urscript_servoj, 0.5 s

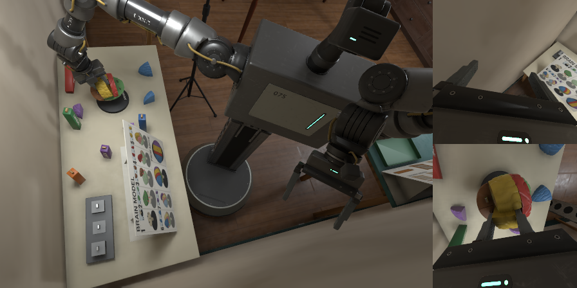R joints 36 103 -108 86 -33 24 35, 31 -702 965, -19 21 -96, -64 72 28, 42. L joints 156 5 -99 135 -71 10 13, 413 59 1430, 71 0 -71, -31 -90 -32, 110. Torso joints 918. Base. Camera 588 -237 1955, -43 8 -90, -27 94 21
servoj([0.6197, 1.7968, -1.8786, 1.5040, -0.5687, 0.4171, 0.6120]) # right
rq_move(157) # right
servoj([2.7250, 0.0909, -1.7244, 2.3534, -1.2305, 0.1768, 0.2333]) # left
rq_move(0) # left
set_torso([0.918])
set_base([0.000, 0.000, 0.0000])

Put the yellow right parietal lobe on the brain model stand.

servoj([0.6187, 1.7805, -1.8941, 1.4893, -0.5504, 0.4214, 0.6169]) # right
rq_move(123) # right
